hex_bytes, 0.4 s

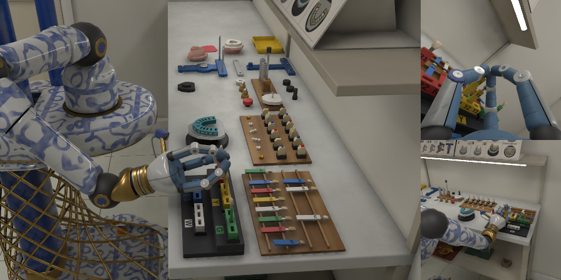R 24 479 724, 94 -35 -4, -18 -38 -91, 5, tips 0 -11 146, 7 4 145, -10 6 147. Base. Camera 596, 0 52 86, 100 0 0

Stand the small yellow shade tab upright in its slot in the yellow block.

7EF7ED7EE76E78A7C6FFF800800800800800800800800800800800800
